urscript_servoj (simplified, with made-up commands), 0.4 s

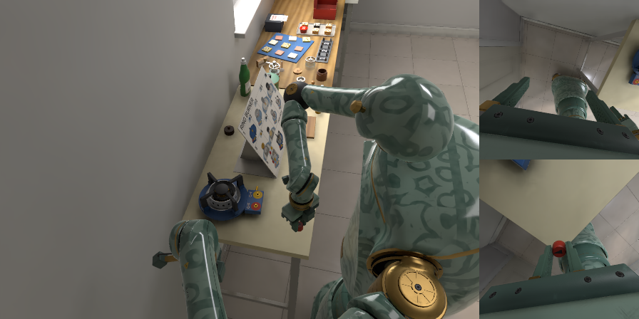R joints 82 31 -113 131 -149 92 -63, 284 -105 94, 0 0 -100, -61 -79 0, 25. L joints 106 51 -95 114 130 -109 97, 448 227 288, 0 0 -100, 0 -100 0, 110. Torso joints 309. Base. Camera 233 536 1102, 22 -64 -74, -96 -25 -7
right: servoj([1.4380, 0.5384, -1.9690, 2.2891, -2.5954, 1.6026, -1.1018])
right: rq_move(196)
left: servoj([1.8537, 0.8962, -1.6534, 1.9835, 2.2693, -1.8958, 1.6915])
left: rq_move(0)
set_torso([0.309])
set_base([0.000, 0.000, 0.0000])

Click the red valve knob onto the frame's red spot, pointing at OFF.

right: servoj([1.4923, 0.6773, -1.8379, 2.2049, -2.4335, 1.6138, -1.0665])
right: rq_move(255)
set_base([0.000, 0.000, -0.0001])
